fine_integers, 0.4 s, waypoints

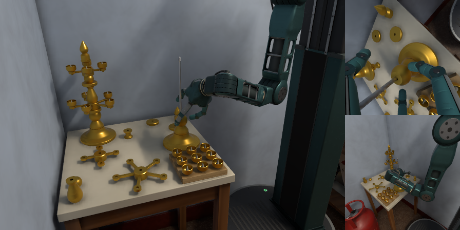R 418 -66 840, 26 -48 -84, -12 85 -52, 91, tips 0 -78 153, 19 11 152, -54 31 153. Base. Camera 717 812 1252, -24 -88 -41, -96 28 -3
41798,-6612,83966,-2761,28081,-7681,9077,0,-7750,15269,1877,1084,15243,-5358,3094,15279,0,0,0

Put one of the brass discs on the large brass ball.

39200,-4869,85285,-2887,28594,-5699,9062,0,-7729,15269,1889,1091,15239,-5395,3104,15264,-12,0,-1
